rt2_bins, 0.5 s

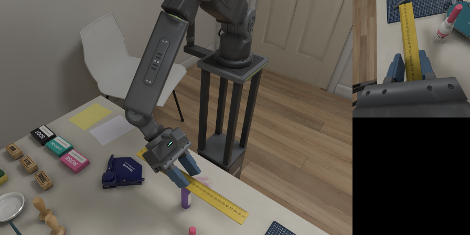R 479 183 121, -3 76 -64, 100 3 -1, 33. Camera 788 434 632, -57 -52 -64, -66 75 -2

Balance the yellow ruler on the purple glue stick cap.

0 129 128 126 128 128 128 255
